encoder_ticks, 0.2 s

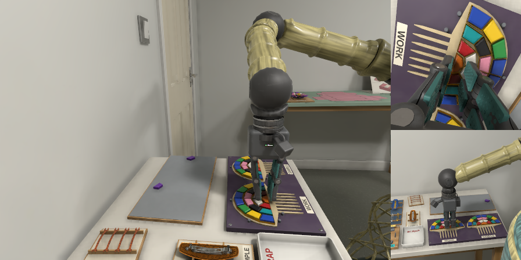R joints 110 3 70 98 108 69 -3, 615 238 42, 0 0 -100, 100 2 0, 20. Torso joints 522. Camera 689 742 338, 16 -94 -29, -99 -15 -4
3296,2082,2841,3164,3275,2834,2014,20,522

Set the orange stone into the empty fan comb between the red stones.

3304,2085,2849,3164,3284,2843,2010,35,522
